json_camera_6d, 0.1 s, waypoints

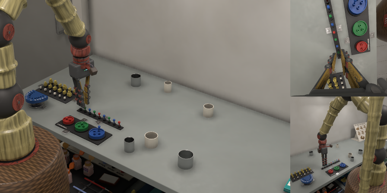R -250 18 1971, -1 87 49, -73 33 -60, 17. Base. Camera 1063, 0 -86 -50
{"arm": {"position": [-0.250, 0.018, 1.971], "rotation": [0.686, 0.362, -0.631, -0.728, 0.332, -0.600], "gripper": 0.017}, "base": [0.000, 0.000, 0.000]}

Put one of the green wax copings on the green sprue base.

{"arm": {"position": [-0.250, 0.030, 1.979], "rotation": [0.679, 0.364, -0.638, -0.734, 0.335, -0.591], "gripper": 0.017}, "base": [0.001, 0.000, 0.000]}
